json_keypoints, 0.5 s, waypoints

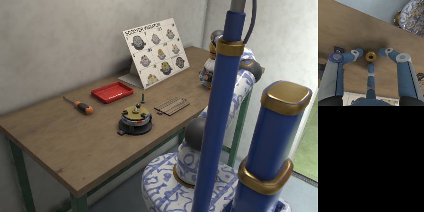R 333 -510 24, 1 -1 -100, 18 98 -1, 44, tips 0 -30 146, 26 15 147, -26 15 147. Base. Camera -329 700 667, 55 -67 -50, -75 -66 6
{"arm": {"points": [331.3, -509.3, 143.6, 327.0, -541.6, 23.8, 338.2, -478.8, 23.4], "thumb": [0.0, -30.3, 146.3], "index": [25.8, 14.7, 146.9], "middle": [-25.7, 14.8, 146.8]}, "base": [0.0, 0.0, 0.000]}

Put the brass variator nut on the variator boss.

{"arm": {"points": [330.7, -510.1, 140.5, 329.0, -530.8, 20.4, 336.4, -489.6, 20.5], "thumb": [0.0, -18.9, 146.3], "index": [14.4, 8.5, 146.8], "middle": [-14.3, 8.5, 146.8]}, "base": [-0.1, 0.0, 0.000]}
